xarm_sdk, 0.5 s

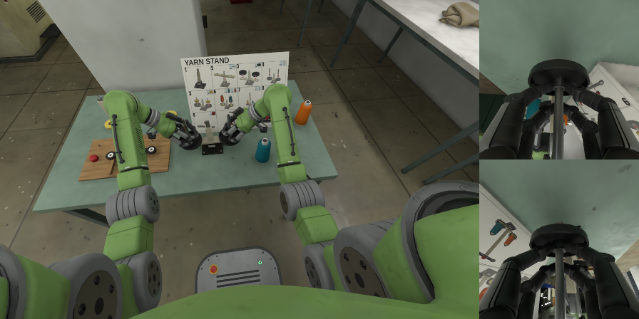R 587 -23 83, 18 61 -77, -96 28 0, 13, tips 18 -14 145, 18 15 145, -18 5 145, -18 -5 145. L 585 119 83, 7 -64 -76, 99 11 0, 15, tips 19 15 145, 18 -16 146, -18 -5 146, -18 5 146. Base. Camera 103 -9 649, 53 -7 -85, -12 -99 0
right.set_servo_cartesian([586.9, -23.0, 82.5, -179.7, 39.7, -106.2])
right.set_gripper_position(88)
right.move_thumb(18.1, -14.2, 145.1)
right.move_index(18.4, 14.9, 145.1)
right.move_middle(-18.4, 5.2, 145.2)
right.move_ring(-18.4, -4.6, 145.3)
left.set_servo_cartesian([585.5, 119.2, 83.2, 179.9, 40.3, 96.2])
left.set_gripper_position(99)
left.move_thumb(19.3, 14.9, 144.9)
left.move_index(18.4, -15.8, 146.5)
left.move_middle(-18.4, -4.6, 146.0)
left.move_ring(-18.4, 5.0, 146.0)
base.move(0.0, 0.0, 0.0)

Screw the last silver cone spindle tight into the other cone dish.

right.set_servo_cartesian([587.0, -23.9, 83.1, -179.8, 39.5, -106.6])
right.set_gripper_position(0)
right.move_thumb(18.4, 6.5, 134.6)
right.move_index(18.4, -14.3, 130.2)
right.move_middle(-18.4, -20.3, 126.8)
right.move_ring(-18.4, 21.1, 126.0)
left.set_servo_cartesian([584.6, 119.5, 83.3, 179.9, 40.3, 96.0])
left.set_gripper_position(0)
left.move_thumb(18.0, -4.7, 135.3)
left.move_index(18.4, 18.2, 126.6)
left.move_middle(-18.4, 24.4, 125.0)
left.move_ring(-18.4, -22.7, 125.0)
base.move(0.0, -0.1, 0.0)
